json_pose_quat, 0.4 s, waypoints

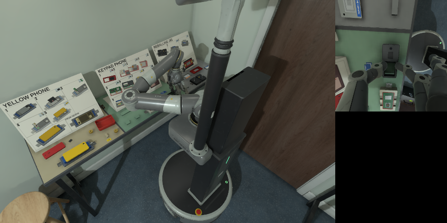R 422 -129 46, 1 0 -100, -100 -3 -1, 20, tips 0 -23 176, 30 105 171, 0 21 179, -30 105 172. Base. Camera -309 568 859, 53 -46 -72, -65 -76 0
{"arm": {"position": [0.422, -0.129, 0.046], "rotation": [0.002, -0.719, 0.695, -0.003], "gripper": 0.020, "thumb": [0.000, -0.023, 0.176], "index": [0.030, 0.105, 0.171], "middle": [0.000, 0.021, 0.179], "ring": [-0.030, 0.105, 0.172]}, "base": [0.000, 0.000, 0.000]}

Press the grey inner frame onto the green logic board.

{"arm": {"position": [0.420, -0.081, 0.073], "rotation": [0.044, -0.716, 0.693, -0.069], "gripper": 0.005, "thumb": [0.000, -0.017, 0.174], "index": [0.030, 0.100, 0.174], "middle": [0.000, 0.012, 0.176], "ring": [-0.030, 0.106, 0.171]}}
